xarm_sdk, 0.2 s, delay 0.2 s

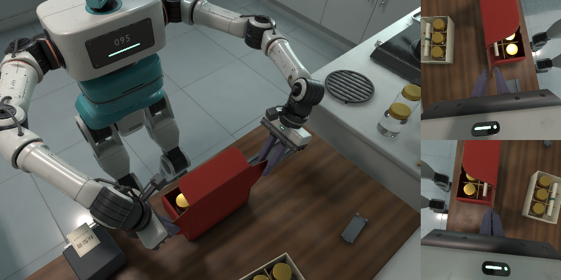R 617 -152 156, 0 41 -91, 100 -1 0, 2. L 616 154 156, 0 -41 -91, -100 0 0, 22. Base. Camera 942 -273 928, -50 37 -78, 60 80 0
right.set_servo_cartesian([617.0, -151.8, 156.2, 180.0, -23.9, 89.6])
right.set_gripper_position(13)
left.set_servo_cartesian([616.4, 154.4, 155.6, 179.9, -24.1, -89.9])
left.set_gripper_position(146)
base.move(0.0, 0.0, 0.0)

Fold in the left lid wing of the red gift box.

right.set_servo_cartesian([616.7, -151.7, 156.2, 180.1, -23.9, 89.6])
right.set_gripper_position(1)
left.set_servo_cartesian([616.3, 154.3, 155.7, 179.9, -24.2, -89.9])
left.set_gripper_position(0)
base.move(0.2, -0.1, 0.0)
